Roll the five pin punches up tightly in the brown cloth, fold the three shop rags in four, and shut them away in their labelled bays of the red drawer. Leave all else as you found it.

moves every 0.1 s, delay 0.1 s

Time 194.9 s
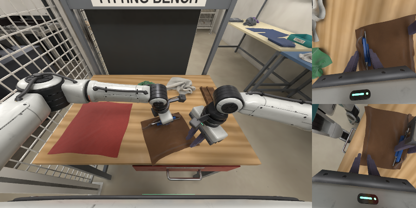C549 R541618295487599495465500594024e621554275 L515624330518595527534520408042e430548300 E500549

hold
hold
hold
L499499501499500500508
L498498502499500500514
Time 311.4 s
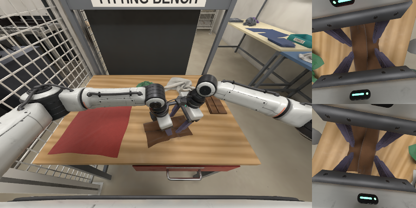C549 R526622322473596500472492596082e609558284 L516621319522596515528509404083e426555297 E500549

R498504507495501499500 L497505508
R499509502 L500509503
R500511500 L501511500
R500511500 L500511499
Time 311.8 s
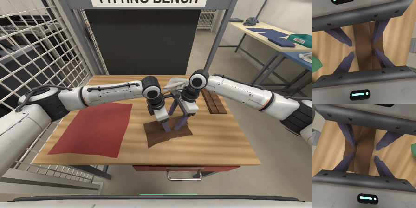C549 R525623325475596492473501596082e603559288 L514623322525597507526500404083e425557297 E500549

R500507500 L499507500
hold
hold
R500500500500500500494 L500500500499500500494
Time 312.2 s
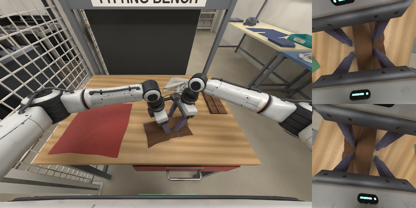C549 R525626325475596493473500596082e603560287 L514626322525597507527500404083e425558296 E500549

hold
L501500500500500500500
hold
hold
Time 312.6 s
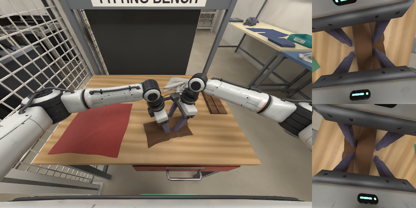C549 R525626325475596493473500596076e603560287 L514626322525597507527500404079e426558296 E500549

hold
R500500501500500500494 L500500500500500500494
hold
hold
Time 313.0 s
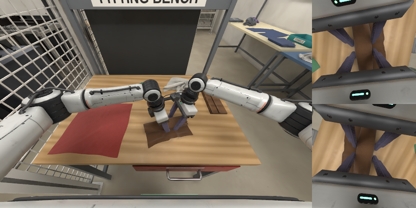C549 R525627325475596492473500596070e603560288 L514626322525597507527500404071e426558296 E500549

hold
R500500500501500500497 L500500500500500500496
R500500501 L499500501
R500500501500500500497 L499500501500500500497
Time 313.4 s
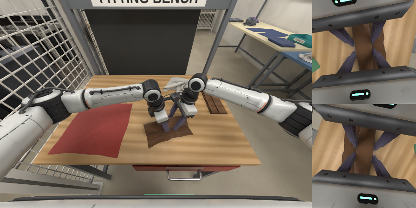C549 R525626325475597493473500596068e603560287 L514626323525597507527500404067e426558296 E500549

R499500502
R499500502500500500494 L500500502500500500495
R500500502 L500500502
R500500502500501500493 L500501502500500500494
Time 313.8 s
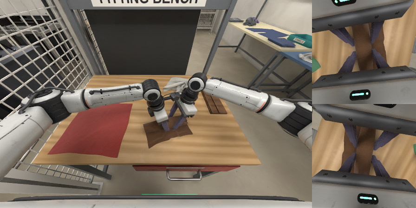C549 R525626326475597493473500596063e603560288 L514626323525597507527500404063e426558296 E500549

R499500502
R499502502500500500492 L499502502500500500494
L499501502
R500500502500500500497 L499500502500500500497
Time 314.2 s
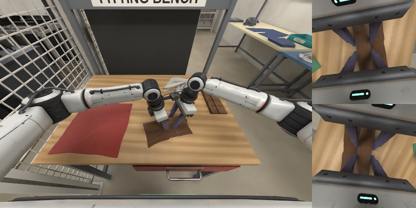C549 R524626327475597493473500596053e603560288 L514626324525597507527500404054e426558296 E500549

L499500502
R500500502500500500497 L500500502500500500495
R499500502 L500500502
R499500502500500500494 L499500501500500500492
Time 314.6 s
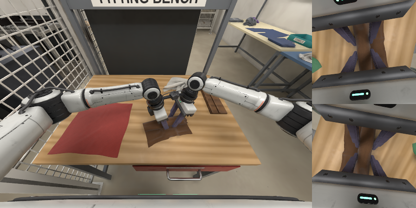C549 R524626327475596493473500596051e602560288 L514626325525597507527500404052e426558296 E500549

R499500502 L499500501
R499500503500500500491 L500500502
L500500502500501500490
R500502501501500500497 L500501501501500500495
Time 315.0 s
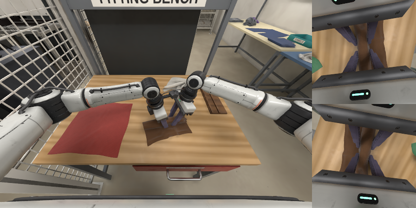C549 R524626328475596492473501596041e601560289 L514626325525597506527499404042e426558296 E500549

R500501502 L499500502
R500501502500500500497 L499501502500500500496
R500500502
R500500502501500500495 L500501501500500501494
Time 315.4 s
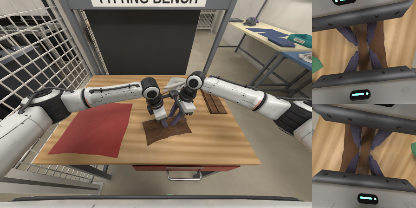C549 R524626329475596492473501596039e601560289 L513626326526596507527500404040e425558296 E500549

L499501502
R500501502500500500500 L499501502500501500500
hold
hold
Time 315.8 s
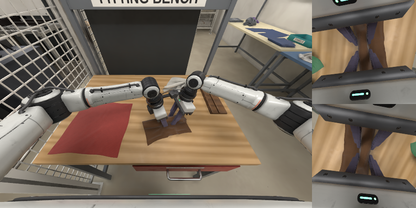C549 R524626329475596493474500596038e601560289 L513626327525596507527500404040e426558297 E500549

R500500501
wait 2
R500500501500500500510 L500501501500500500510
R500500502 L499501501500500500508
R499500503 L499501502
R499499503 L499499502
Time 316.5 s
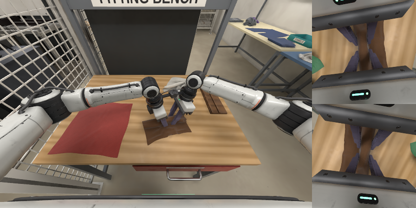C549 R524626330475596493474500596038e600560289 L513626327526596507527500404039e425558296 E500549

R499492500 L501491501
R500484498 L501484499
R501481499 L501481498
R501483498500500500488 L501482498500500501490e499488503
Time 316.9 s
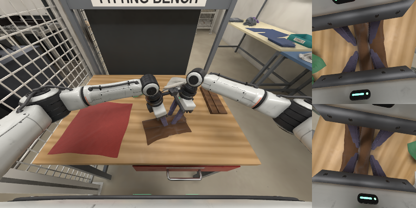C549 R523623330475597493473500596048e600559290 L513623327525596507527500404047e425557297 E500549

R502491491 L502491492500500500488
R504499485500500500476 L504499485500500500487
R505502482e511499493 L505502482
R505502481500499500472e511498493 L506502481499500500488
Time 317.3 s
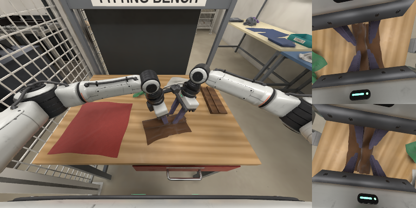C549 R524618327475597493474500596040e603557289 L514618324525596508527500404024e425554297 E500549

R504502482 L505503482
R504504483 L504504483500501500500
R503508489501500500500 L503507489502501501500
R502512495503500501500 L501511496504500501500
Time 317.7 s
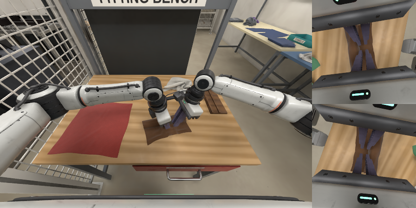C549 R527619319475597494473499596012e608557285 L516619316525597507527500404012e425555297 E500549

R501514498504500501500 L500513498504500501500
R500513498504500501500 L500513498504500501500
R500509499 L501509499
R500505500 L501505500
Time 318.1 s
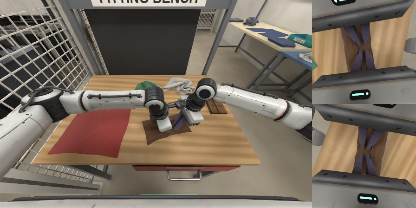C549 R527625317474596499473494596012e611560282 L517625314523596513527506404012e426558297 E500549

R500503501 L500504501
R500503500 L499503500
L499502500500500500497
R500503500500500500504 L500502500500500500504
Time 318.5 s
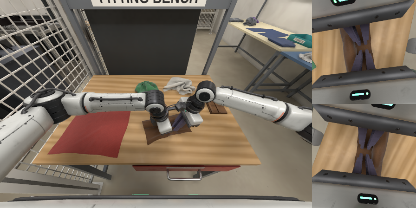C549 R527626317473596499473493596012e611560282 L517626314524596513527507404012e426558297 E500549

R500503501 L499502501
R500503502499500500509 L499502502499500500512
R499503503 L499502503
R499503502499500500504 L499502503499500500505
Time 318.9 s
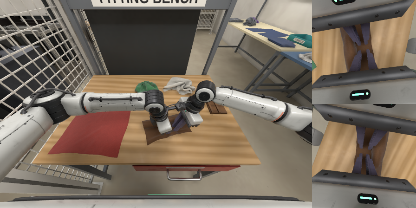C549 R527626318473596499473493596021e611560282 L517626315524596513526507404021e426559297 E500549

R499503503 L499502503
R500503503499500499505 L499502503499499500504
R500503503 L498502504
R500503503500500500504 L498502503499500500504
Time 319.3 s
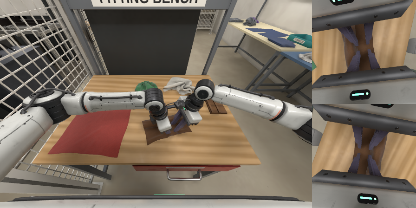C549 R527626319474596497473495596030e609560283 L517626316524596512527505404030e426559297 E500549

R499503503500500500500 L499502503
R500503503500500500504 L499502503500500501504
R500503503 L499502504
R500503503500500500504 L499502503500500500504
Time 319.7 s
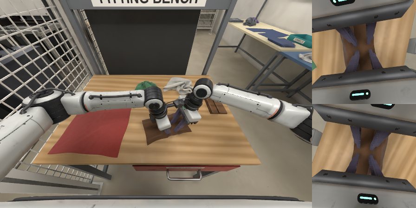C549 R526626320474596497473496596038e609560284 L516626317524596511527504404038e426558297 E500549

L499502503
R500503503500500500504 L499502503500500500504
L499502503
R500503503500500500504 L499502503500500500504
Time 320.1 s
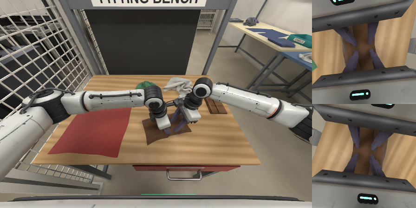C549 R526626320474596496473497596046e608560284 L516626317524596510526504404046e426558297 E500549

R499503503 L498502503
L498502503
R500503502
hold
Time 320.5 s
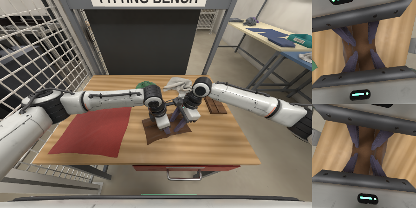C549 R526626321474596496473497596050e607560285 L516626318525596510526503404049e425558297 E500549

hold
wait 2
R500503502500500499503 L499502502499499501503
R500503502500500499505 L499502503499499501506
R500503502 L499502504500500500500
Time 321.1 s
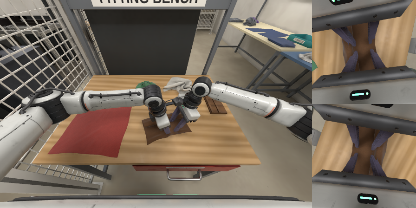C549 R526626321474597495473497596050e607560285 L516626318524597510527503404049e426558297 E500549

R500502502501501500507 L499502503501500500508
R500502502502500501500 L499502502502500501500
R500502501503500501503 L499501502503500501500
R500501502504500501500 L499501502504500501500
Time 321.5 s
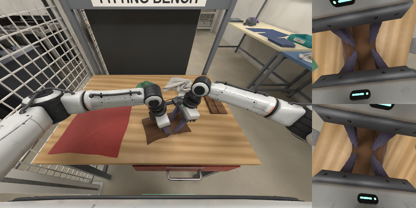C549 R526626322474596497473496596056e607560285 L516626319524596510527504404057e426558297 E500549

R500501501504500501500 L498501503504500501504
R500501501503500501500 L498501503503499501500
R500501501503500501504 L499501502503499501500
R500501502503500501500 L499501503503500502500
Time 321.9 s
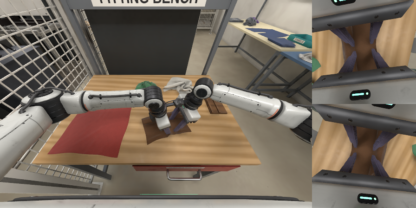C549 R525626322472596501473491596059e609560284 L515626319523596515527508404061e426558297 E500549

R500501501503500500500 L499501503503500502504
R500501501503500500500 L499501502504500501500
R500501501503500501500 L499501502504500501500e500496501
hold
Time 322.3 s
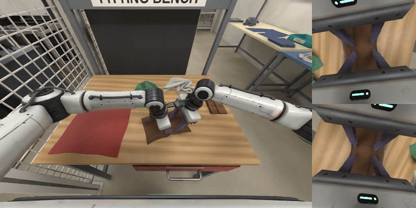C549 R525625323472596505473487596063e610560283 L515625320522596519526513404065e426557297 E500549

L499502501
hold
hold
hold
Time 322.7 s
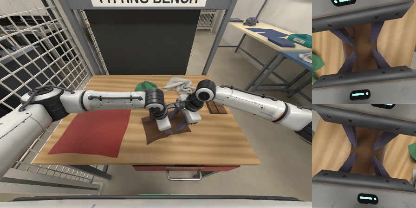C549 R525625323471596507474485595063e611561282 L515625320521595521527515405065e426556297 E500549

R500497501 L499497500500500500497
R501492500 L499492500
R500488499 L500488500
R501488497500500499483 L499488497500500501485
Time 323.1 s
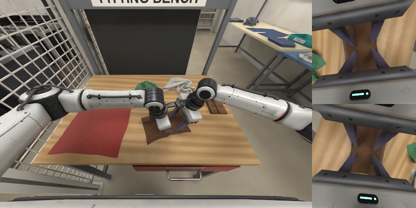C549 R526623323471595507474485595063e611560282 L515623320521595520527514405062e426556297 E500549

R507493493497500496500 L492493489496500502500
R512498488494500494467 L484498480491500502483
R514500485492500493500 L479500476489499503500
R514500485492500492486 L479501476489499503492
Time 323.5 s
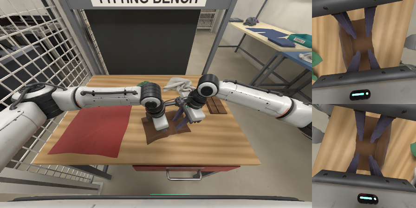C549 R529620319477597501473492596030e611558283 L510620313519597512527507404030e424554297 E500549

R512505489495500493500 L482506480493500504500
R510510493499500495500 L486510486497500504500
R506508496 L492508493499500503500
R502503499500500499500
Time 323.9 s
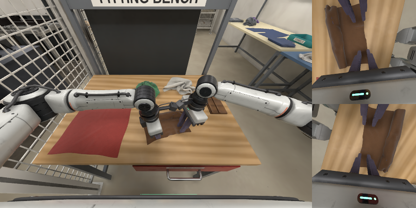C549 R534623314486599496473500596022e610557284 L503623306514599504527500404022e419555295 E500549

hold
hold
hold
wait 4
R500503500 L500503499
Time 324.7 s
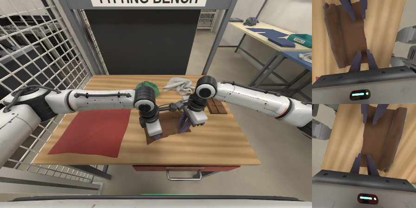C549 R534623314486599496473500596022e610557283 L503623306513599504527500404022e419555295 E500549

R500506500 L500506499
R499507501 L500507499
R499507501 L500507499
R500506501e500499501 L500506499
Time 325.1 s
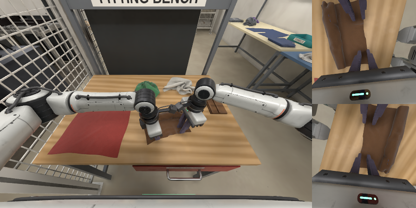C549 R534625315486599496473501596022e610558283 L503625305513599504527500404022e419556295 E500549

R500505501 L500505500
L500503500
R500501499 L500501500500500500497
R500501499500500500497 L500501500500500500496
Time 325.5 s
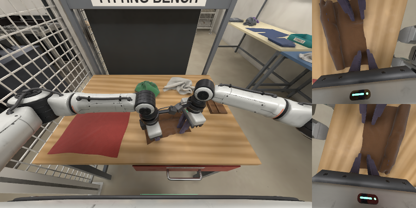C549 R534627315487599496473500596022e610558284 L503626305513599504527500404022e419557295 E500549

R500501500500500500496 L500501500500500500509
R500501500500500500509
hold
hold
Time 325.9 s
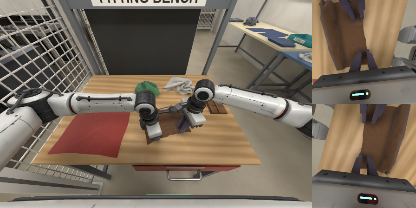C549 R534627315487599496473500596018e610558284 L503626305513599504527500404020e419557295 E500549

hold
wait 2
R500501501500500500496 L500501501500500500496
R500501502500500500490 L500501502500500500490
R500501502500500500490 L500501502500500500490
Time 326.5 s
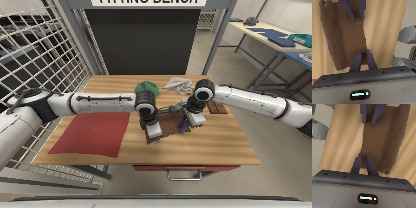C549 R534627315487599496473500596021e610558284 L503626306513599504527500404021e419557295 E500549

R499501502500500500497 L500501502
R499501502500500500497 L499501502
R499501502 L499501503
R500501502 L499501503500500500491e499495501
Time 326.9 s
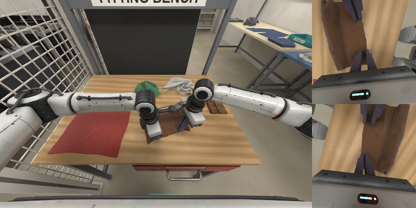C549 R534627316487599496473500596006e610558284 L503626306513599504527500404011e419557295 E500549

R500501503500500500495 L500501502500500500495e499496501
R500501503 L499501502500500500495
R500501503 L499501502
L499501502500500500495
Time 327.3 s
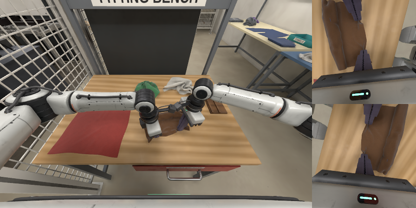C549 R534627317487599496473500596002e609558285 L503626307513599504527500404002e419556295 E500549

hold
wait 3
R500497501 L499497502
R500493502 L498492503
R500490502 L498489503
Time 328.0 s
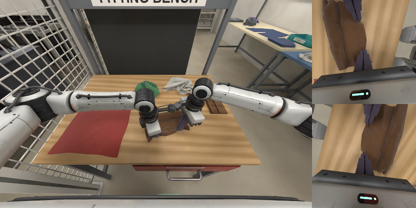C549 R534626317487599496473500596002e609558285 L502626307513599504527500404002e419555295 E500549

R500489502 L499489503
R500487505 L499488505
R499486507 L498487507
R498486507 L498486508
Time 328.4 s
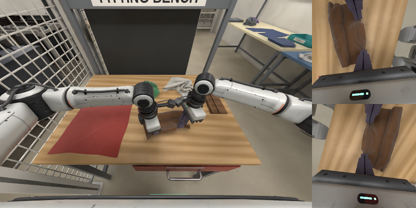C549 R534621318487599496473500596002e609556285 L502621309514599504527500404002e418553296 E500549

R497486508 L498486508
R497487510 L498487509
R497489511 L497489511
R497490513 L496490513
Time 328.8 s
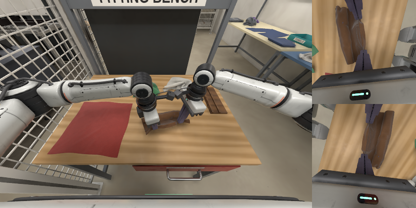C549 R532615322487599496473500596002e607553288 L501615313514599504527500404002e418550296 E500549

R496491513 L497491513
R496493514 L497493514
R496495515 L496495515
R496496516 L496496516
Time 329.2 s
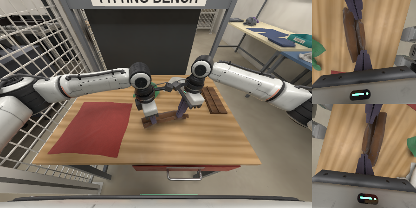C549 R531611328487599496473501596002e603551291 L499611319513599503527500404002e418548297 E500549

R496497515 L496497516
R497499514 L496499514
R497501512 L496501512
R497501512 L497502511
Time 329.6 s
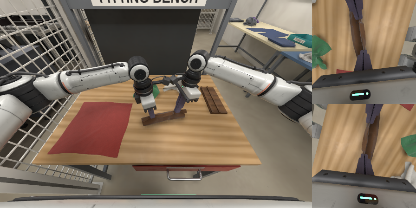C549 R529610334487599496473501596002e598550293 L497610325513599503527500404002e418547297 E500549

R497502512 L497502511
R497504511 L497504511
R497506510 L498506511
R497507511 L498507511
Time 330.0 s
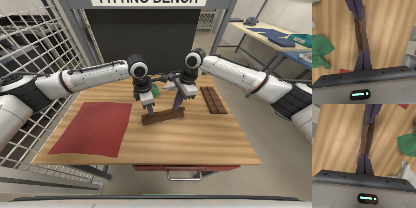C549 R528611339487599496473501596002e595551295 L496611330513599503527500404002e418547297 E500549

R497507511 L497507511
R497508510 L497508510
R498510510 L497510509
R498511509 L497511509e501500500
